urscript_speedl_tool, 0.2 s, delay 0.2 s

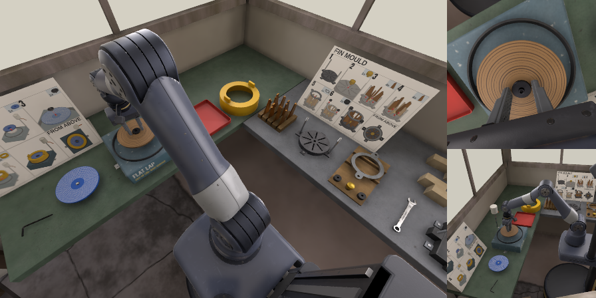R -347 576 491, 0 100 0, -83 0 -55, 36. Base. Camera 714, 0 82 57, 100 0 0

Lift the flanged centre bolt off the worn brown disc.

speedl(in_tool([0.002, 0.000, -0.002, -0.02, -0.01, 0.59]), a=5)
rq_move(150)
set_base([0.000, 0.000, 0.00])
